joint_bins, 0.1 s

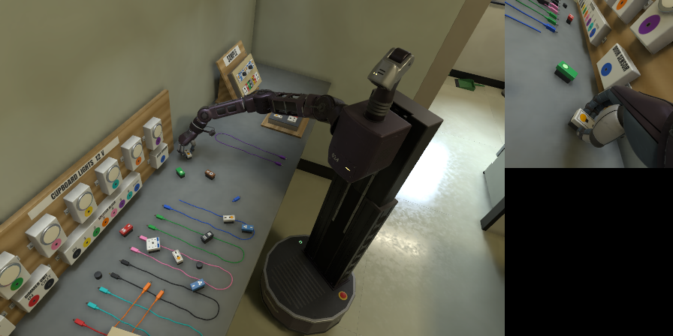R joints 27 67 -36 52 102 -41 -41, 461 -553 35, 0 0 -100, 100 4 0, 18, tips 13 25 104, 20 55 105, 6 55 105, -8 34 51, -18 33 46. Torso joints 742. Base. Camera 858 475 1026, -43 -57 -70, -85 52 10

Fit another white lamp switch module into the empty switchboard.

129 139 129 141 126 123 140 9 128 128 128 128 128 128 128 128 128 128 128 127 128 128 127 128 128 128 128
